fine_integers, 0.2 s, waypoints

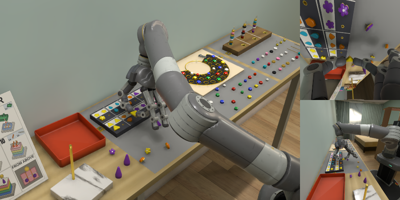R 632 -119 69, 5 39 -92, -96 29 7, 17, tips 0 -23 158, 30 112 166, 0 18 160, -30 113 166. Base. Camera 217 899 939, 27 -76 -59, -93 -37 5
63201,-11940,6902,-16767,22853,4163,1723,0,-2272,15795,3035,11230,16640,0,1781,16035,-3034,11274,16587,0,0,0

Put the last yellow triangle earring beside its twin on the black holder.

65043,-11134,7127,-12596,23959,3869,239,0,-2073,15710,3034,11320,16595,0,1577,15899,-3034,11281,16580,4,0,3
